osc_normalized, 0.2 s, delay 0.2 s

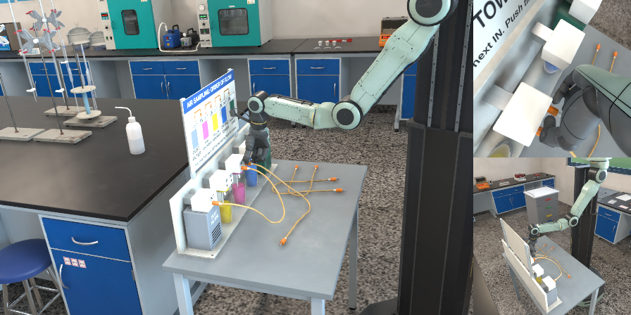R 267 -595 163, 54 8 -84, -77 -36 -53, 15, tips 22 32 129, 23 79 130, 8 52 83, -13 49 74. Base. Camera 1372 593 895, -61 -69 -39, -72 69 -9

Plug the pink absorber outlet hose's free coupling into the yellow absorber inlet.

[-0.083, 0.036, 0.115, -0.011, 0.017, 0.014, 0.78, 0.000, 0.000, 0.000, 0.000, 0.000, 0.000, 0.000, 0.000, 0.000, 0.000, 0.000, 0.000, 0.000, 0.000, 0.000]
